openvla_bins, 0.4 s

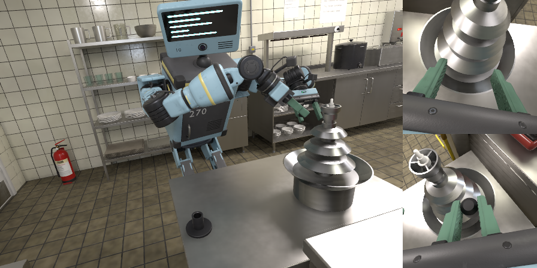R 305 -70 675, 79 60 13, -12 36 -92, 23. L 425 -63 871, 13 90 -41, -99 13 -5, 65. Base. Camera 568, -10 -93 -35

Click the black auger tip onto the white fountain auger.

182 79 140 129 139 132 0 128 128 128 128 128 128 150 128 128 128
